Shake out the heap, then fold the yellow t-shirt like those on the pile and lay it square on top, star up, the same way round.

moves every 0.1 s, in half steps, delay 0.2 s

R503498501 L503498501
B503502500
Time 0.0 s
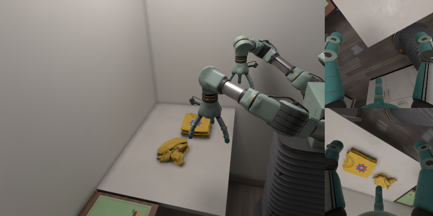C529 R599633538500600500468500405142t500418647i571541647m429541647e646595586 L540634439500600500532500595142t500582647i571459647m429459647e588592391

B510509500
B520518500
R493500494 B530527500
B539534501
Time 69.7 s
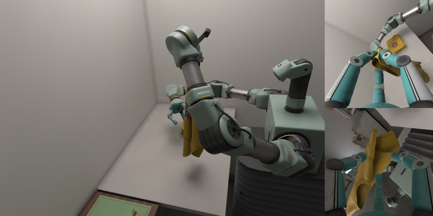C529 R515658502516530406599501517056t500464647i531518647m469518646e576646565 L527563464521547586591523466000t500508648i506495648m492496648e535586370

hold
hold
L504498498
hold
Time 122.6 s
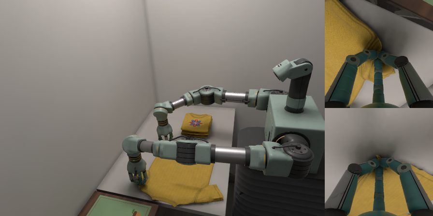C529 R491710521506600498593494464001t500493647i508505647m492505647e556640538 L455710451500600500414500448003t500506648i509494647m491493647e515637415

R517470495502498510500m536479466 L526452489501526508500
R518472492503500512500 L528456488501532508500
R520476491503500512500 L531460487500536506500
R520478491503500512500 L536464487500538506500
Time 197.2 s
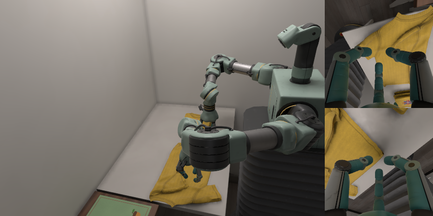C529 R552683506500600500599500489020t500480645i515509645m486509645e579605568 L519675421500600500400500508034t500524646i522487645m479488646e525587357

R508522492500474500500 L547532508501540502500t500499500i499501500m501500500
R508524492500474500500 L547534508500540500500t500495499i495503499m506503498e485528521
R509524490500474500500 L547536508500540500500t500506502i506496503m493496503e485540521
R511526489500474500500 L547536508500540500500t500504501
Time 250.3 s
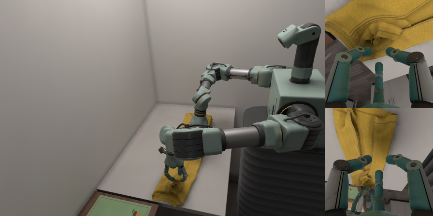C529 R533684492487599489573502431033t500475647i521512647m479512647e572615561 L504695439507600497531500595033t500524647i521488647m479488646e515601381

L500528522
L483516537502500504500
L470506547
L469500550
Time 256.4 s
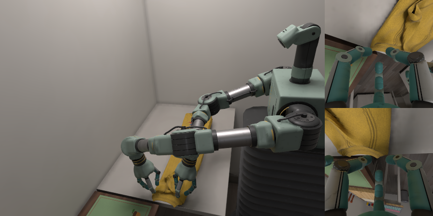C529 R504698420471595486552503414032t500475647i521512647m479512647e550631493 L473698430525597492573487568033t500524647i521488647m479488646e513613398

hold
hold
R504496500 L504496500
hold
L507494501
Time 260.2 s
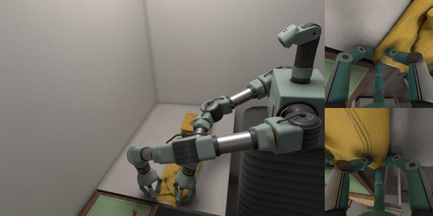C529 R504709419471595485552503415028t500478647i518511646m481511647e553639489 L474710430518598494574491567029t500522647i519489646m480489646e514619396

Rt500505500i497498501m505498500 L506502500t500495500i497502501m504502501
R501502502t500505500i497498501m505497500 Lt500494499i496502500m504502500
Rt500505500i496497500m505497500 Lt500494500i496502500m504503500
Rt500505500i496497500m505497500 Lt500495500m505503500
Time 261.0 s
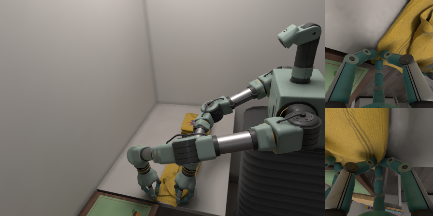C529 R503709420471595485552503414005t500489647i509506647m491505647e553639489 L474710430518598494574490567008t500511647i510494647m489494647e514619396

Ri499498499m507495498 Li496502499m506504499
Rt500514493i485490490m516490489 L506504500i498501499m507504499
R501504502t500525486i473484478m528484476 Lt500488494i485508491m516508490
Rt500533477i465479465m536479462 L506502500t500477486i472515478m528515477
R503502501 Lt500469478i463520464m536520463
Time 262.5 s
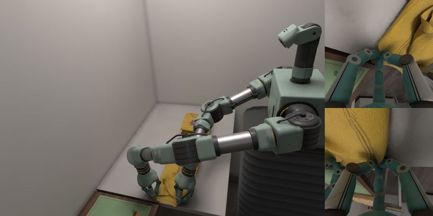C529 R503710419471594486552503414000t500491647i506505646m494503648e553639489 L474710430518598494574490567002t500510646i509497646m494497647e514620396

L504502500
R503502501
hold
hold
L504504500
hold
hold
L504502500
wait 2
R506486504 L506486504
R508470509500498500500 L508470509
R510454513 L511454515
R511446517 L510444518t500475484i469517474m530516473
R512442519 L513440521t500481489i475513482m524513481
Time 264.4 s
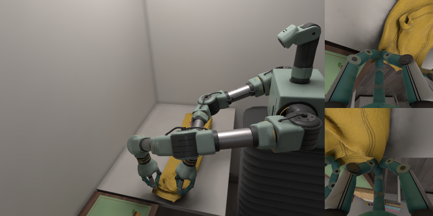C529 R505699423471594485552503415000t500491647i506505646m494503648e550632495 L475699434518598494574491567002t500510646i509497647m493497647e513611395

R517440536497500499500 L517438536
R519438540 L519438540502500499500t500486492
R520440542496500502500 L521440543
R522444547496500502500 L522444547
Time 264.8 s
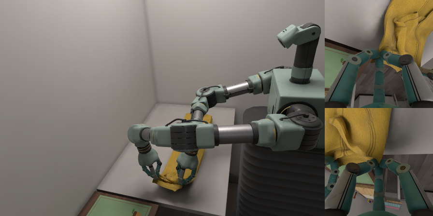C529 R508688429471594485552502415000t500491647i506505646m494503648e549626502 L477688440518598494574491567002t500510646i509497647m493497647e513605396

R524448551496500502500i468479467 L524448551502500499500
R526452556494498500500i470478469m535479464 L527452554
R527454558492498501500 L529454559504500498500
R528462562492498501500 L531458563
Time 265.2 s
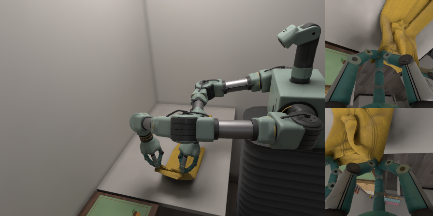C529 R511679437470594482552501415000t500492647i503506645m495504647e549620513 L480679448518598495574489566002t500510646i509497647m493497647e514599400

R529466564492500501500 L532466565
R530476566492500501500 L530474566
R531484567493498503500 L533482567
R531490569493498503500 L533488568
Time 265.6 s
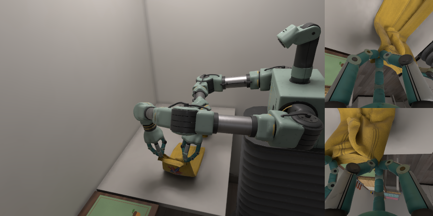C529 R515672447469592478553497415000t500492647i503506645m494504647e552618526 L485672459519598496574488566002t500510646i509497647m493497647e515595405

R533492568493498503500 L533492568498500501500
R533494567492500501500 L533494567
R532496565492500501500 L532496565
R529498564494498500500 L531498563498500501500
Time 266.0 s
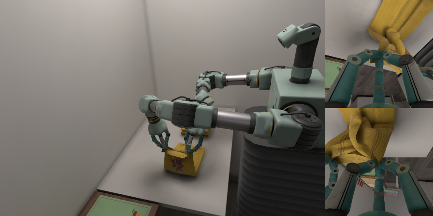C529 R520671457468591474554495416000t500492647i503506645m494504647e558619540 L489671469519598496574488566002t500510646i509497647m493497647e516595414

R528502562494498500500 L532502560499500503500
R529506557494498500500 L529504557497500503500
R527510554494500502500 L527508554
R524512553494500502500e551512554 L526512552
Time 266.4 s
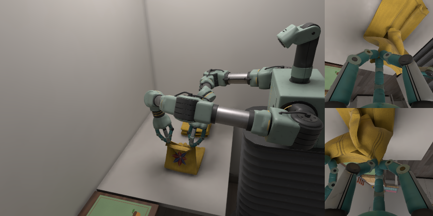C529 R525671470467589469555491417000t500492647i503506645m494504647e566621553 L495671482518598495574490567002t500510646i509497647m493497647e519596425

R523514549494500502500 L526514550499500503500
R522516547494498500500 L524516546
R520514542494498500500 L522512541499500503500
R514510529 L515510526
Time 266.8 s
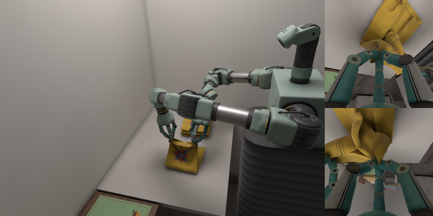C529 R529673479466588466555489417000t500492647i503506645m494504647e575624562 L499673492517598493574492567002t500510646i509497647m493497647e522598434

L509504511
hold
hold
hold
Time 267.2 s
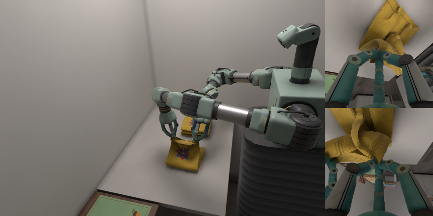C529 R531675484466587463555486418000t500492647i503506645m494504647e582626568 L501675497516598493574493567002t500510646i509497647m493497647e525601440

hold
R501498497 L502496495
R500498496
L501498493
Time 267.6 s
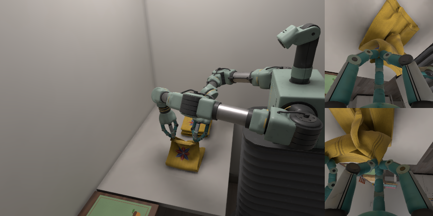C529 R531675484466587463555487418000t500492647i503506645m494504647e582626568 L501675496516598493574492567002t500510646i509497647m493497647e525601440

hold
hold
hold
hold
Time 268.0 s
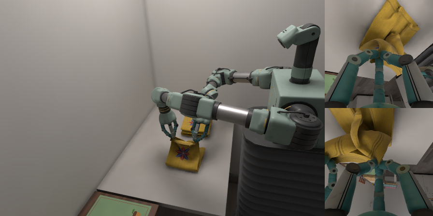C529 R531675484466587463555487418000t500492647i503506645m494504647e581626568 L500675496516598493574492567002t500510646i509497647m493497647e525601440

hold
L504496494
R502496495 L503496492 B500500499
R501496491 L500496489 B500499497
R498496486501498502500 L497498484 B500498496
R497498482 L496498480500498500500 B500498494
R496498480500496500500 L495498474500496500500 B500497492
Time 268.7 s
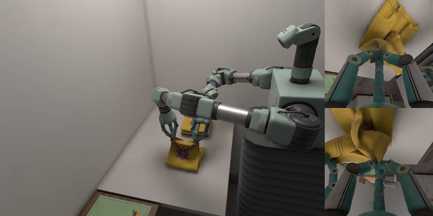C529 R531675484466587463555487418000t500492647i503506645m494504647e582626568 L501675496516598493574492566002t500510646i509497647m493497647e525601440

R494498474500496500500 L493496468500496500500 B500497490
R492498471500494500500 L491496463500494500500 B500496489
R490498467500494500500 L489496459500494500500 B500495487
R489498463500494500500 L487498453500492500500 B501494486
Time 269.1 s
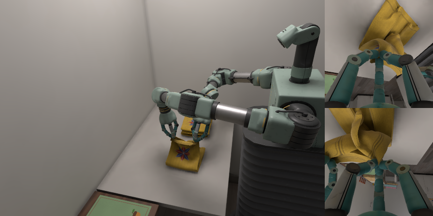C529 R531675484466587463555487417000t500492647i503506645m494504647e582627568 L501675496516598493575492566002t500510646i509497647m493497647e523600439

R487496460500492500500 L486498452500492500500 B501494484
R486498456500492500500 L484498448500492500500 B500494483
R486498452500492500500 L484498442500492500500 B500494481
R487496449500492500500 L484496437500492500500 B500493480
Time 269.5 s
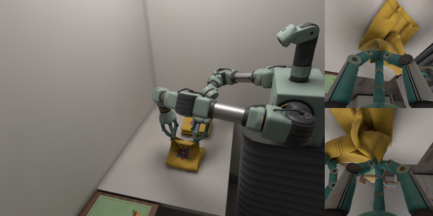C529 R531675484466587463555487417000t500492647i503506645m494504647e583627568 L501675497516598493575492566002t500510646i509497647m493497647e520599438

R484496448501490502500 L481496434500490500500 B500492479
R484496446501488502500 L478498433500490500500 B500492479
R483498444500488500500 L479498431498488501500 B501492477
R481498441500488500500e461498458 L479498429500490500500 B501492476
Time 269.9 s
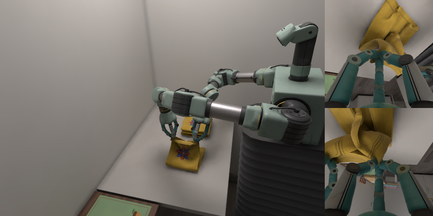C529 R531675484466587464554487417000t500492647i503506645m494504647e584628567 L501675497516598493575492566002t500510646i509497647m493497647e516597438

R481498439500490500500e459498454 L477498425500488500500 B500491476
R480496437500490500500e458496453 L476496423500488500500 B500491475
R483496435500488500500e457498451 L477496421500488500500 B500491475
R482498436500488500500 L478496422500488500500 B500491474
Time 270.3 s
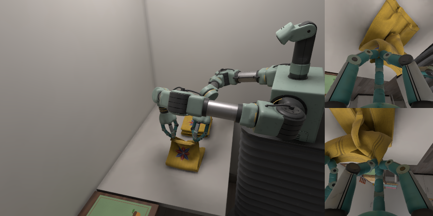C529 R531675484466587464555487417000t500492647i503506645m494504647e586627566 L501675497516598493575492566002t500510646i509497647m493497647e513595437

R479500435500488500500 L475498421500488500500 B500490474
R479498435498488501500 L475496421498488501500 B501490474
R482496436499488503500 L476496423498488501500 B501491474
R482496436499488503500 L476498423498488501500 B500491474
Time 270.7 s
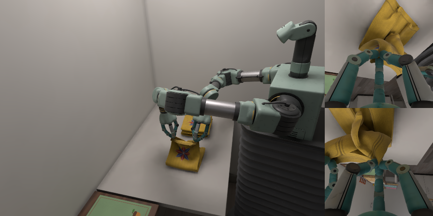C529 R531675484466587464554487417000t500492647i503506645m494504647e589627564 L501675497516598493575492566002t500510646i509497647m493497647e510594436

R482496436501488502500 L478498422500488500500 B500491474
R482496436500488500500 L478496422500488500500 B500491475
R483496440500488500500 L477496425500488500500 B500491475
R481498441500488500500 L476498428500488500500e495494441 B500491476
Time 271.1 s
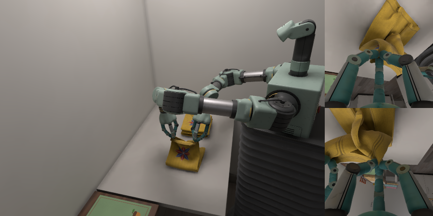C529 R531675484465587464555487417000t500492647i503506645m494504647e592627563 L501675497516598492575493566002t500510646i509497647m493497647e508593436

R485498443500488500500 L479496431500488500500e496494443 B501492477
R483498444500490500500 L481496434500490500500 B501492478
R484498446500490500500 L481498434500490500500 B500492479
R484498448500490500500 L482498438498490501500 B500492480
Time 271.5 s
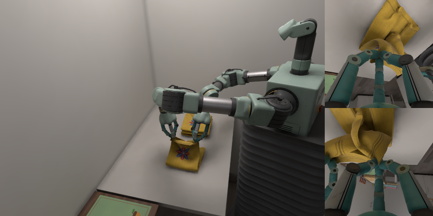C529 R531675484466587464555487417000t500492647i503506645m494504647e595627560 L501675497516598493575493566002t500510646i509497647m493497647e507592436

R489496453499490503500 L484496442498490501500 B500493481
R488496455499492503500 L486496445498492501500 B500494482
R489496459500492500500 L483496451500492500500 B500494483
R490496461500494500500 L487496453500494500500 B500495484
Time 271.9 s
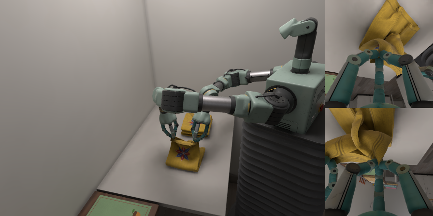C529 R531675484466587464555487417000t500492647i503506645m494504647e597627558 L501675496516598492575493566002t500510646i509497647m493497647e507592436

R492496466500494500500 L488496457500494500500 B500495486
R494498470500494500500 L491498463500494500500 B500496488
R494498474 L490498467 B501496490
R495498478500496500500 L493496473500496500500 B501497491
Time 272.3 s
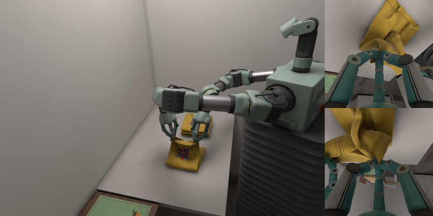C529 R531675484466587464555487417000t500492647i503506645m494504647e600627556 L501675496516598492575493566002t500510646i509497647m493497647e507592436

R495498483 L495496478 B500497493
R498498486500496500500 L497496484500496500500 B500498495
R502496488 L499496487 B500499497
R501496493 L501496493
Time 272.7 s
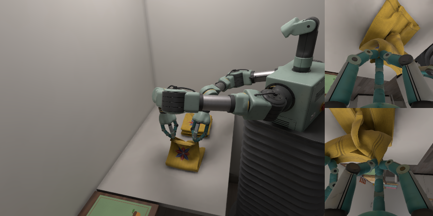C529 R530675484466587464555487417000t500492647i503506645m494504647e601626554 L500675496516598493575493566002t500510646i509497647m493497647e507592436

hold
hold
hold
hold
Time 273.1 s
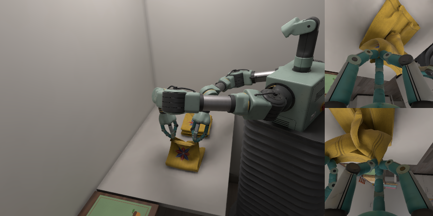C529 R530675483466587464555487418000t500492647i503506645m494504647e601626554 L500675495516598493574493567002t500510646i509497647m493497647e508593435

R509500511 L510498513493500503500e498506531
R514502522498500501500 L514502527486502504500e498510553
R518506533496502502500 L519506540478502505500e500510582
R520510537 L521510543476502506500e505506598
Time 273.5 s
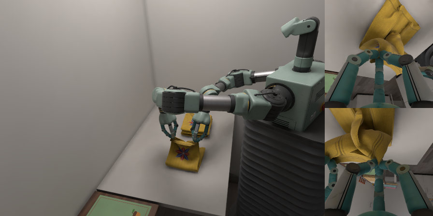C529 R530675483466587464555487418000t500492647i503506645m494504647e601626554 L500675496516598492574493567002t500510646i509497647m493497647e507593436

R522514536496502502500 L521514543474502506500
R521518534496500502500 L520520542473504509500
R520526533 L520526537474504511500
R518534533496498502500 L520534537473504514500
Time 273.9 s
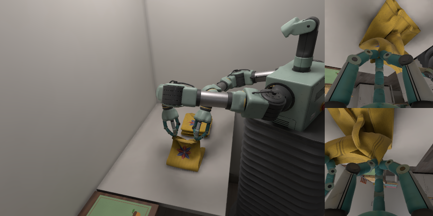C529 R533678490465586462554486417000t500492647i503506645m494504647e605629560 L503678503513596477575506566002t500510646i509497647m493497647e508593450

R518542532496498502500 L519540535473504514500e526538602
R518544532494500502500 L517544536473504514500e529552600
R517546530494500502500 L516546532475502513500
R515546526494500502500 L516546528477502512500
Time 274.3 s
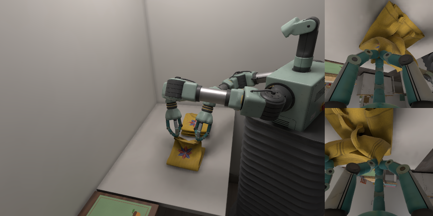C529 R536684496465585460555484418000t500492647i503506645m494504647e610634564 L506684509505592461576522561002t500510646i509497647m493497647e511596468

R515544524 L515546524479504511500
R513544521496500500500e515524505 L516546522481504510500e539560572
R511544521496500500500e524534505 L515544520481504512500e541562567
R510542518494500502500e525536502 L512542519481502512500e544562564
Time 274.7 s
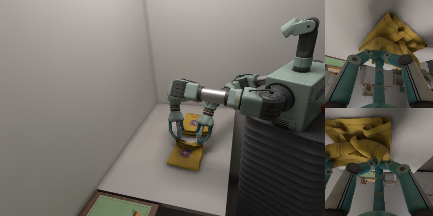C529 R538692500464583457556482419000t500492647i503506645m495504647e615641567 L508692514499586448575535556002t500510646i508497647m493497647e517604483

R509540516 L510540518483504511500e545562561
R508534514497500503500 L508534514485504511500e543556549
R508524508 L508522508491502508500e529544533
R505510502
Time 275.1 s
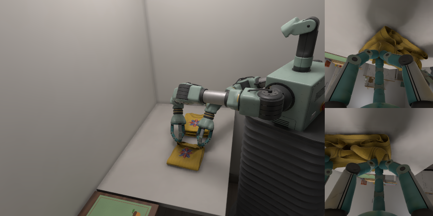C529 R539700504463582455556481419000t500492647i503506645m495504647e619646568 L509700517493579439573546550002t500510646i508497647m493497647e524614493

L504500498
hold
hold
hold
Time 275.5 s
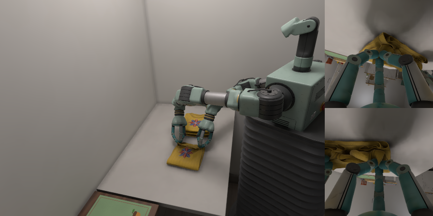C529 R540702504463581454556480419000t500492647i503506645m495504647e621649568 L510702518490577437572549549002t500510646i508497647m493497647e526618496

hold
R504496500 L504498500
R505496502 L505498502
hold
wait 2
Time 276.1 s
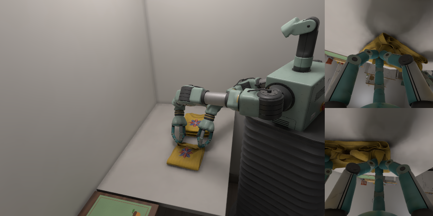C529 R540702504463581455556480419000t500492647i503506645m495504647e621648568 L510702518490577437572549549002t500510646i508497647m493497647e527619497

Rt500529479i470479470m535479465 L502494499499500498500m519509487
R504496500498500501500t500520486i479484480m525485476 Lt500493495i488506492m512505491
Rt500500496i500496496m503497493 L503494501t500505499i502498498m498497497
R505494502t500486500i515505501m487507499 L503494501t500514500i511492499m488491499
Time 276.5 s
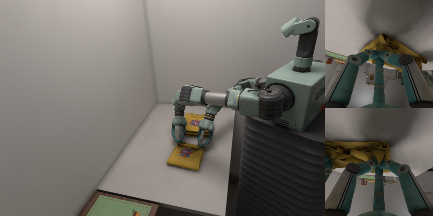C529 R540702505463581455556480419000t500492647i503506645m495504647e621648569 L510702518490577437572549549002t500510646i508497647m493497647e527619497

Rt500484501i519507502m484510500 L503492501t500515501i513491500m486490500
R505494502t500484502i519508503m484511502 L503492501i512492501
R505494502500498500500t500494500i508504501m492505501 Lt500503500i505497501m494497501
R503494503t500499500i502501501m498501501 L503494501m499499501
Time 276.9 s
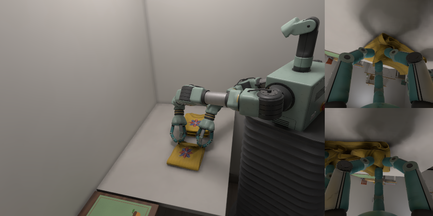C529 R540702505463581454556480420025t500478646i517510646m483510646e622649569 L510702519491577436573549548028t500523646i518490646m482489646e527619497

R503494501i499500500 L503494501498500501500
R503494501t500506498i493496497m507496497
Rt500511496i487493494m513493494 L504494500
Ri488493495
